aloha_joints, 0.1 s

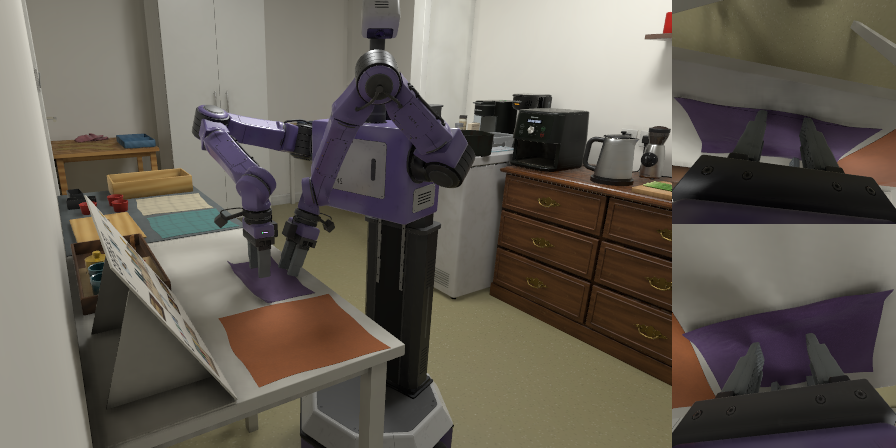R joints 107 31 65 114 -59 -82 -58, 417 -68 36, 0 0 -100, -34 -94 0, 56. L joints 139 -12 51 126 -87 -40 128, 342 -42 20, 37 -11 -92, 30 95 1, 44. Torso joints 658. Base. Camera 1108 788 503, -72 -63 -31, -66 75 1
[2.428, -0.203, 0.891, 2.197, -1.522, -0.702, 2.226, 0.47, 1.871, 0.534, 1.127, 1.989, -1.036, -1.430, -1.013, 0.60, 0.658, 0.000, 0.000, 0.000]

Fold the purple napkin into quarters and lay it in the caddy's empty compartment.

[2.402, -0.200, 0.888, 2.193, -1.546, -0.722, 2.246, 0.47, 1.865, 0.534, 1.123, 1.989, -1.046, -1.424, -1.012, 0.60, 0.658, 0.000, 0.000, 0.000]
